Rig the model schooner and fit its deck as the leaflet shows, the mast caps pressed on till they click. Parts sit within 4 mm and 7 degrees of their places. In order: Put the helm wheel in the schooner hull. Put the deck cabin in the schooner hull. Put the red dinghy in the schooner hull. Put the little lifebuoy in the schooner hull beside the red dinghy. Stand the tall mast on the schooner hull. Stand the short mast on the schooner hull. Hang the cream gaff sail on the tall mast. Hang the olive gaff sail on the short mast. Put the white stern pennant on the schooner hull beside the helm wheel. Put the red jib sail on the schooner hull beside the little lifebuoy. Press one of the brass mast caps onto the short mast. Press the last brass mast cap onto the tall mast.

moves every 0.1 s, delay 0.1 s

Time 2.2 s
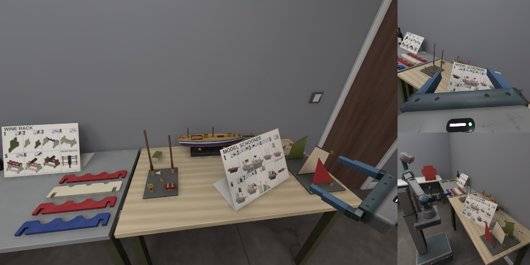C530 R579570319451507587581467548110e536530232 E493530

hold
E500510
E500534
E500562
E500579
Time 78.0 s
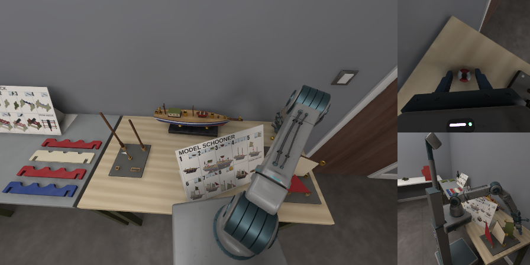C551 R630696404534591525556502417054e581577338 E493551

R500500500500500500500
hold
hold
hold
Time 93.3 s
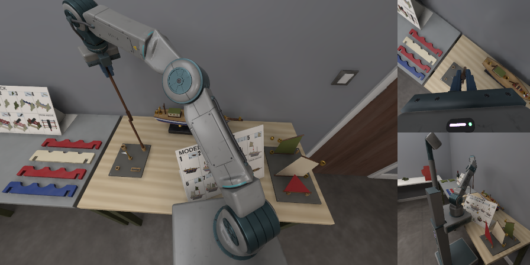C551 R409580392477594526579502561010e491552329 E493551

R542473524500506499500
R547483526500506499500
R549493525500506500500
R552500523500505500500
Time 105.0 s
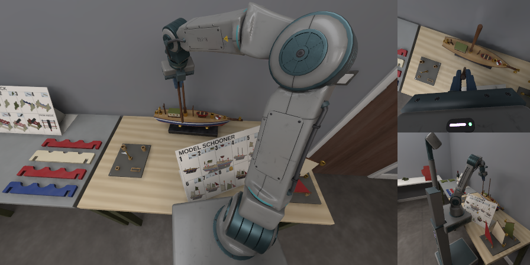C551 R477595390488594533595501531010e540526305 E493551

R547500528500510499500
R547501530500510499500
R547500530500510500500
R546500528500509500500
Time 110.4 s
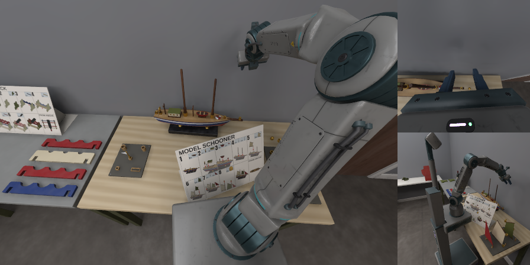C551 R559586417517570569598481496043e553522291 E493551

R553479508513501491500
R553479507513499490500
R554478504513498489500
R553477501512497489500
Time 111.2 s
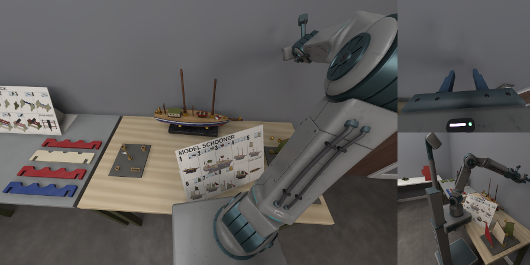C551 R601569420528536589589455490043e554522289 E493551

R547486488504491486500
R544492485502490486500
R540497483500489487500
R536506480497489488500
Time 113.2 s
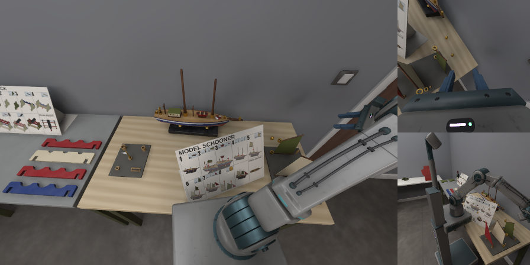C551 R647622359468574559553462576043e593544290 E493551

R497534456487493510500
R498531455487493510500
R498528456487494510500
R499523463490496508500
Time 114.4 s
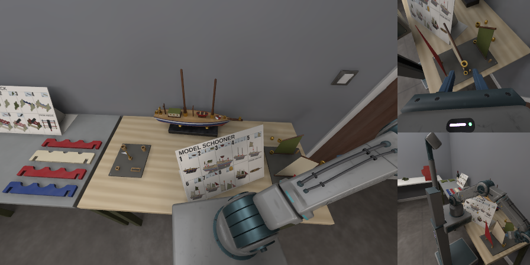C551 R647647326443576530545499589043e606559289 E493551

R496506502
R493512504
R490516506
R489517506500500501500
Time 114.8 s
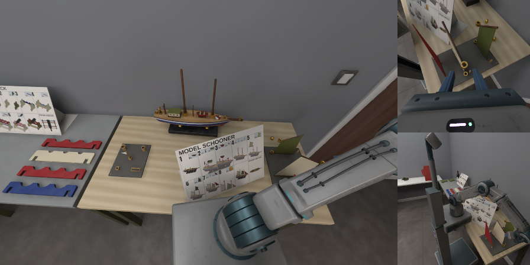C551 R645650327443576530545499589043e606560290 E493551

R488517506
R489515505
R491511505
R493508503
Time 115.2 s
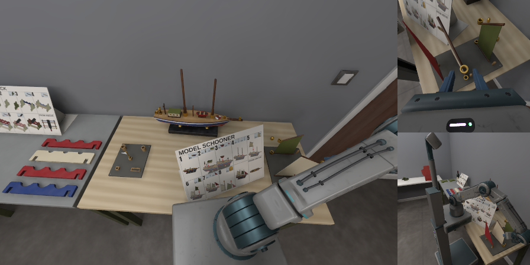C551 R640657329442576530545500589043e606561291 E493551

R496504502
hold
R500500500
R501500500500500500485
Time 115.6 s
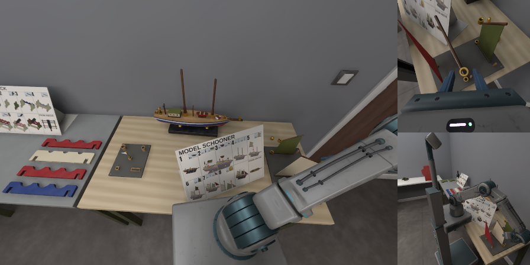C551 R639658330442576530545500589043e606561292 E493551

hold
hold
hold
R499500499500500500472
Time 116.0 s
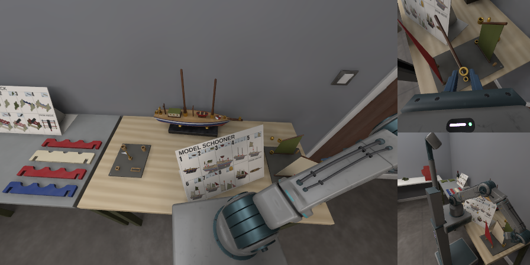C551 R639658330442576530545500589028e606561292 E493551

hold
R500500500
hold
R500499500
R500495500
R500490500
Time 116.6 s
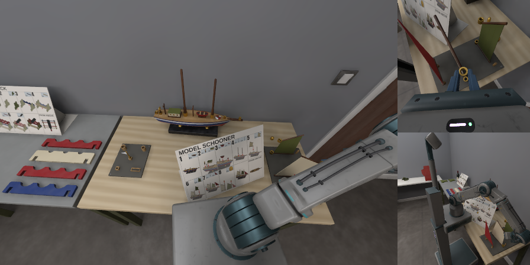C551 R639658330442576530545500589019e606561292 E493551

R500483500
R499477500
R499478500
R500483500
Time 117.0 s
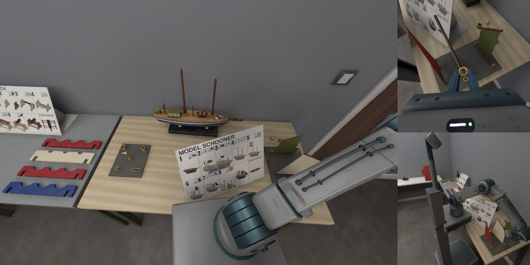C551 R639652330442576530545500589019e604557292 E493551

R500491500
hold
hold
hold
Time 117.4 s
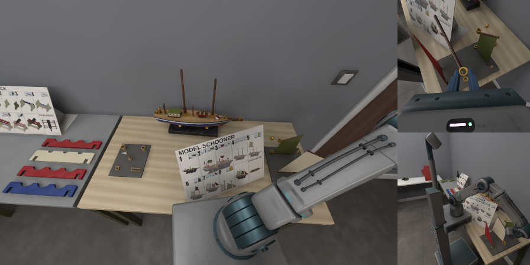C551 R639647330442576530545500589019e602555291 E493551

R498491505
R496482511500501500500
R493470518
R490461524
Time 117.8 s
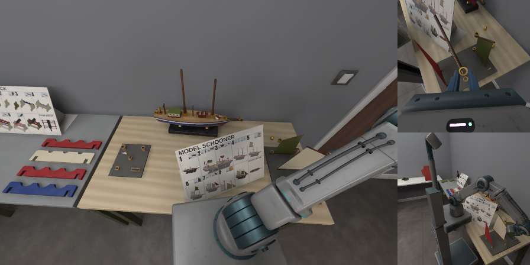C551 R637640334442576530546500589019e599552292 E493551

R489455527e483483502
R487453528
R487453528
R486453529
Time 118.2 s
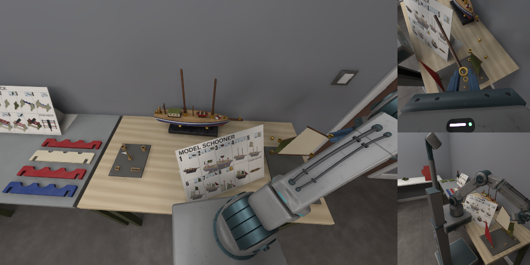C551 R633623344442576530546500589019e593546293 E493551

R484453528
R484453527501501500500
R484453527
R483453527
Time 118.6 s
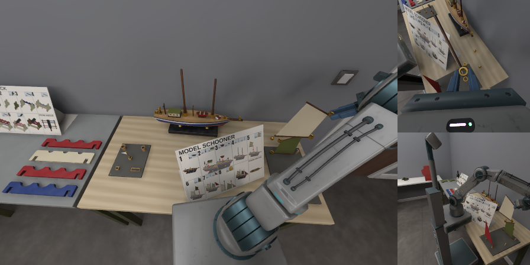C551 R625600358443576531546499589019e584540296 E493551

R482454527
R481454526
R480454526500501501500
R478455527
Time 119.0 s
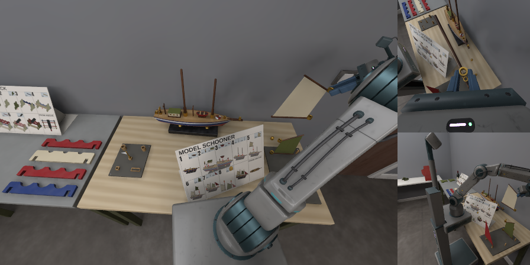C551 R617580369443576531547500588019e580538300 E493551

R476457528
R473460529500500500500
R470464531
R467467532
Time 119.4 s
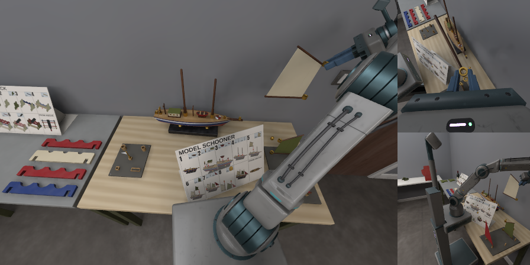C551 R608564379443576530547500588019e577538304 E493551

R464472533501501500500
R461476533
R458481532
R456486531
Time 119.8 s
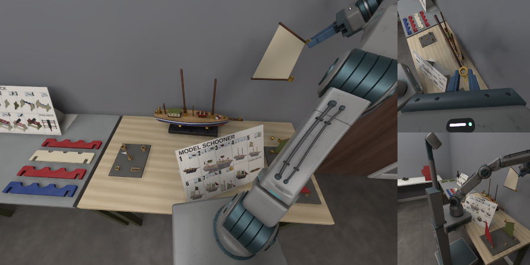C551 R590552395443576531548500588019e572541314 E493551

R453490530
R451493528500501501500
R450496526
R450499524
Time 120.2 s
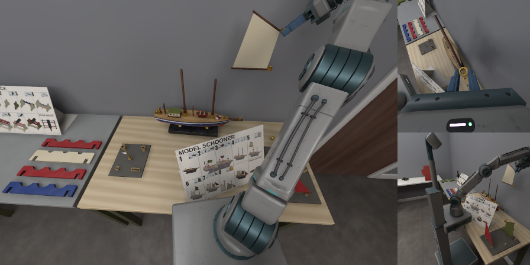C551 R572549406443576531548501588019e565541318 E493551

R449500522
R448499520
R446499518500501500500
R446500516
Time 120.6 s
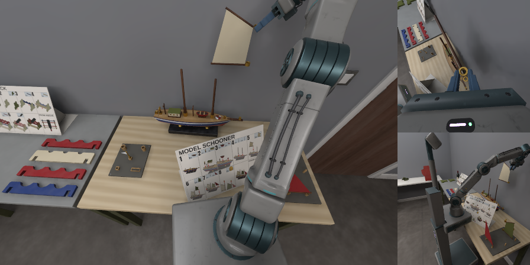C551 R546549416443576531549501587019e552538322 E493551

R445500513
R445499511
R445499509
R445500507
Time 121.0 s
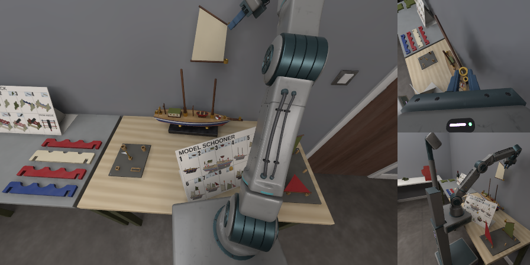C551 R526549421443576531549501587019e545537322 E493551

R444500504501501500500
R443499502
R444499499
R445500498
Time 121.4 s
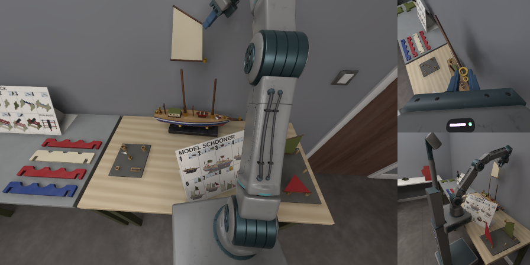C551 R498549423443576532550501587019e532534321 E493551

R446499496
R450499494
R461502495
R475505496
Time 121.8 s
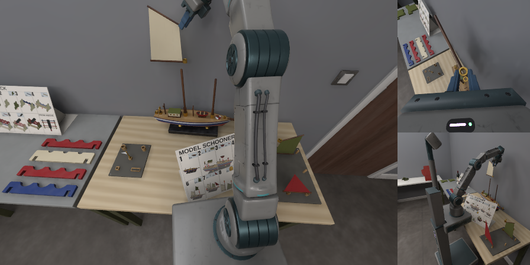C551 R478549421443576532550501587019e524534320 E493551

R488506498
R496505499
R499504500
hold
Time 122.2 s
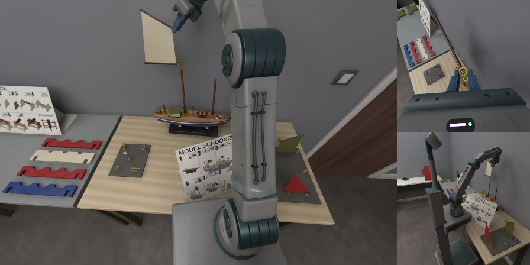C551 R474552421443576532550501587019e522533319 E493551

hold
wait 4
R505500494
R509501488499501501500
R509502487499501502500
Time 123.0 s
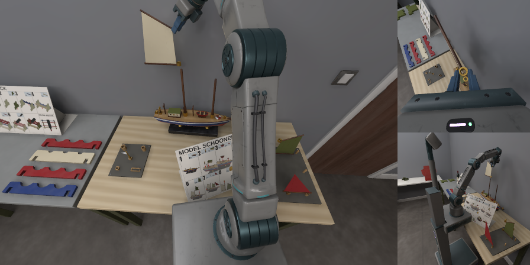C551 R475552419443576532550501587019e524531316 E493551

R507505490
R504507496
R501507498
R500513499
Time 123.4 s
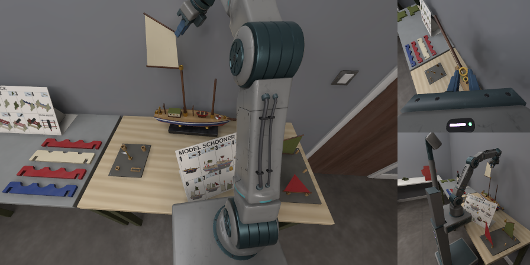C551 R478554416442575532551502586019e525529312 E493551

R500521500
R500530500
R500536500
R500539500
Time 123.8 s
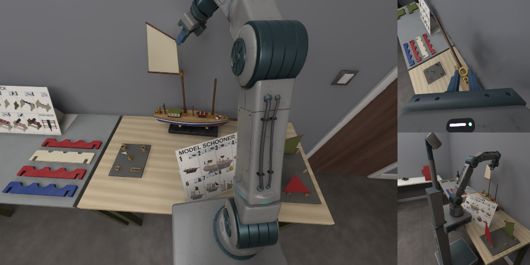C551 R477563416442575532551503586019e525528311 E493551

R501539500
R501539500
R500537499
R500529499e505502504
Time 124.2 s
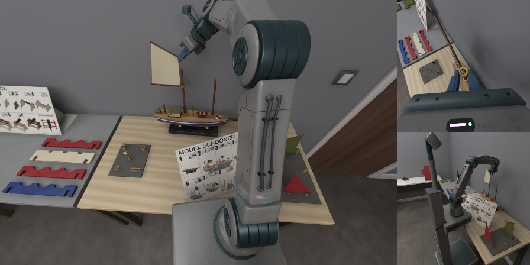C551 R477580416442575532551502586019e526528311 E493551

R500521500
R501516500
R500515499
R499518500
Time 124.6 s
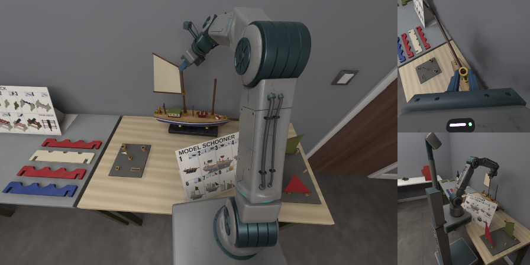C551 R477591416442575532551502586019e527529313 E493551

R499522500
R500526500
R500526499
R500526499
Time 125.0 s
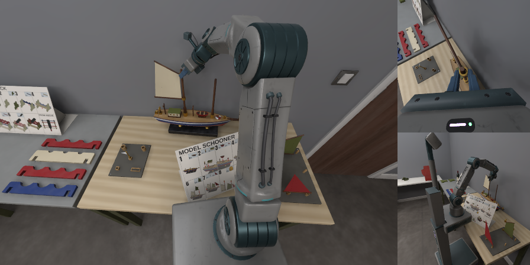C551 R477601416442575532551502586019e528530315 E493551

R501525500
R500521500
R500516500
R500510500
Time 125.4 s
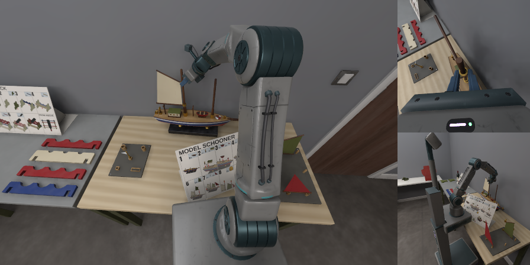C551 R477610416442575532551502586019e528532318 E493551

R500506500
R500503499
hold
hold
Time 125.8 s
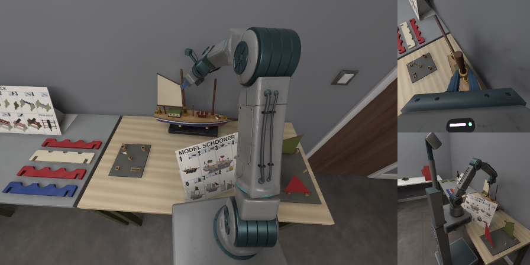C551 R477613416442575532551502586019e528533319 E493551

hold
R500501500500500500514
hold
R500500500
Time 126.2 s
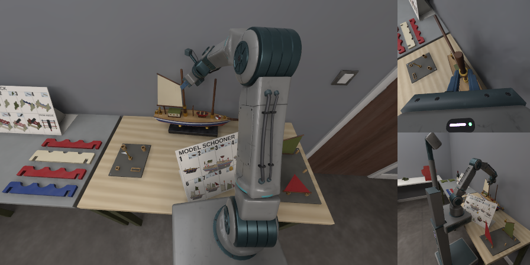C551 R477613416442575533551502586021e528533319 E493551

hold
hold
hold
R505493497
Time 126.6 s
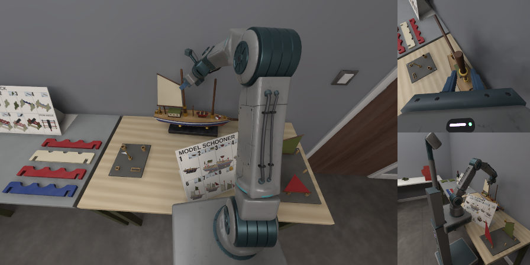C551 R477613416442575532551502586033e528533319 E493551

R511485494500499500500
R519479489500496500500
R525478485499492500500
R526482484499486499500
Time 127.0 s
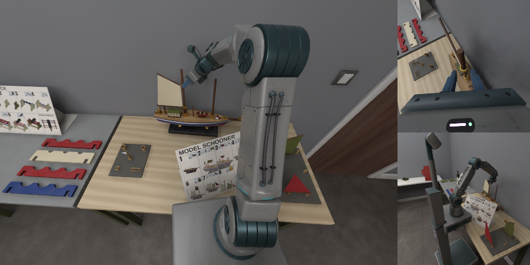C551 R481608414442575531549502587033e530530315 E493551

R526489484499482498510
R525495484499480498500
R525496484499480498500
R524497483500480498500
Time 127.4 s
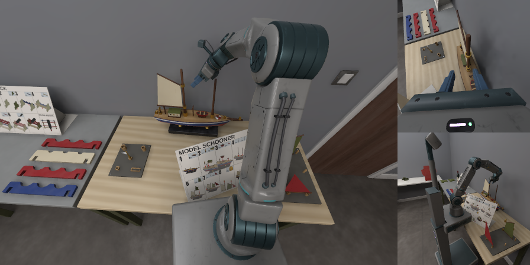C551 R492602406438577516527501596043e535530314 E493551

R523497482500481498500
R523497482499481498500
R523497483499480498500
R522497483500480498500
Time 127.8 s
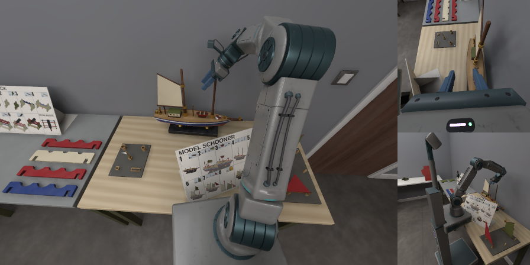C551 R503601399438579499499501600043e540531315 E493551

R521497482500481498500
R520497481500481498500
R521497482500480498500
R521497483500480498500
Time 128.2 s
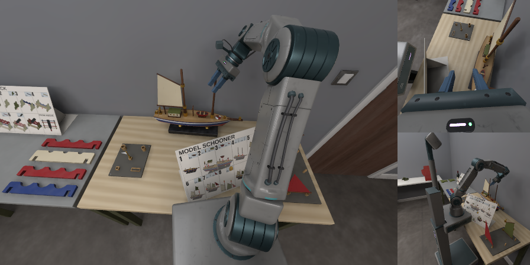C551 R512600391444581482470500595043e542532316 E493551

R521497483501481498500
R520497482501481498500
R521497483501480499500
R522497485501480499500
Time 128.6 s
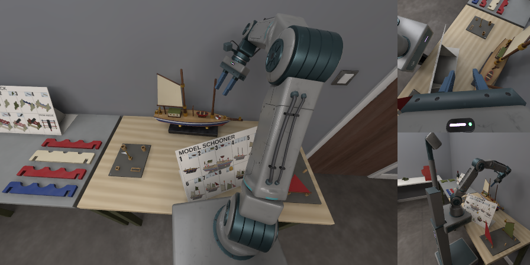C551 R522598383455583467441500581043e544532316 E493551

R523498486501481498500
R523498487501481498500
R523498488501481499500
R524499491501481499500
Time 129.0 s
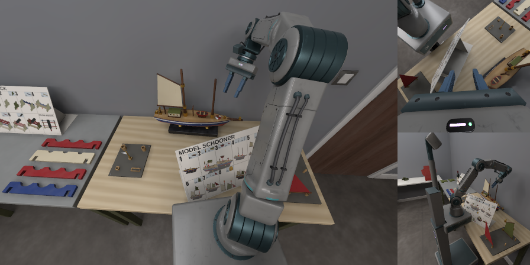C551 R531598377466585459423500563043e545532316 E493551

R525499492501480499500
R525499493502480499500
R525500494502481499500
R526501495502481499500e507500498
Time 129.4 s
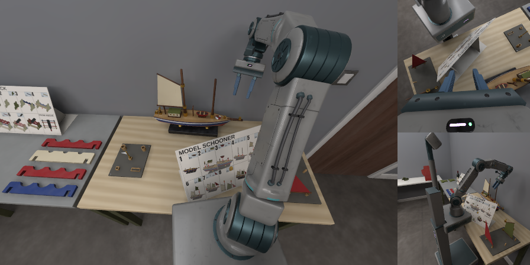C551 R542597374482586453406500535043e547532315 E493551

R526502496501481499500
R525504497501481499500
R524506497502480500500
R523509497502480500500
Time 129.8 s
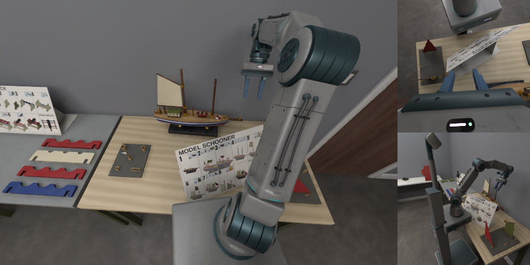C551 R552598372495588452401500511043e549532314 E493551

R523511496502481500500
R522513497502481500500
R521514498502481500500
R519516499502481500500
